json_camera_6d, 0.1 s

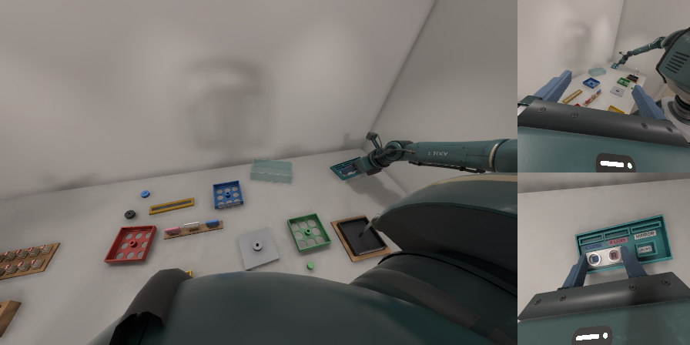R 376 -15 730, -22 24 95, 91 -29 28, 59. L -422 115 171, 72 -44 54, 69 56 -47, 110. Base. Head -25 45. Camera 533, 0 -71 -71
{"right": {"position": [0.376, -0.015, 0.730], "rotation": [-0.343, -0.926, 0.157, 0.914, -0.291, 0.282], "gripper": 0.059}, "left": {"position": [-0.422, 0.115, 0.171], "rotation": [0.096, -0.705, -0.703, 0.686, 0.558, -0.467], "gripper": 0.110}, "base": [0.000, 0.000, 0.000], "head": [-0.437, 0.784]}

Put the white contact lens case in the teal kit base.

{"right": {"position": [0.370, -0.008, 0.724], "rotation": [-0.345, -0.926, 0.153, 0.911, -0.291, 0.293], "gripper": 0.053}, "left": {"position": [-0.422, 0.115, 0.171], "rotation": [0.096, -0.705, -0.703, 0.686, 0.558, -0.467], "gripper": 0.110}, "base": [0.000, 0.000, 0.000], "head": [-0.436, 0.784]}
